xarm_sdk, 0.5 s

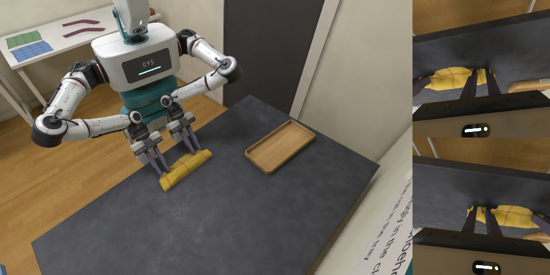R 404 -130 24, 64 8 -77, -13 99 0, 24. L 381 50 24, 64 8 -77, -13 99 0, 24. Base. Camera 987 -241 836, -58 34 -74, 55 83 -5
right.set_servo_cartesian([403.9, -130.2, 23.9, 180.0, 39.9, -172.5])
right.set_gripper_position(158)
left.set_servo_cartesian([381.4, 50.1, 24.1, -179.8, 40.0, -172.3])
left.set_gripper_position(157)
base.move(0.0, 0.0, 0.0)

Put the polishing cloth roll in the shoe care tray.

right.set_servo_cartesian([397.9, -175.0, 90.1, 180.1, 23.7, -174.1])
left.set_servo_cartesian([383.0, 58.6, 83.8, -176.6, 24.6, -157.9])
left.set_gripper_position(531)
